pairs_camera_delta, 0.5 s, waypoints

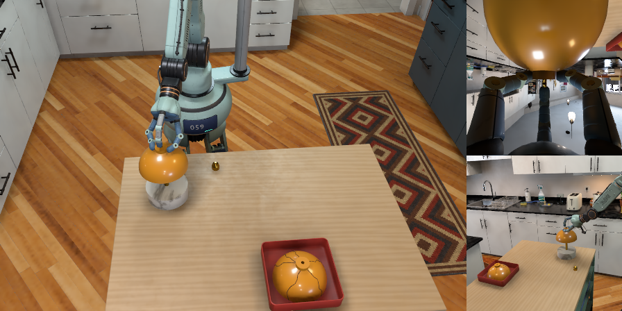R -220 -30 1293, -14 96 -23, 83 -1 -56, 29, tips 0 -29 146, 25 15 146, -8 5 140. Base. Camera 1115, 1 -72 -70

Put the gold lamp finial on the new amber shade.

position x=+11 y=-35 z=-21 rotation rx=+6.3 ry=-4.6 rz=-0.5 grip=+27 thumb thumb_x=+0 thumb_y=-8 thumb_z=+0 index index_x=+7 index_y=+3 index_z=+0 middle middle_x=-21 middle_y=+12 middle_z=+6
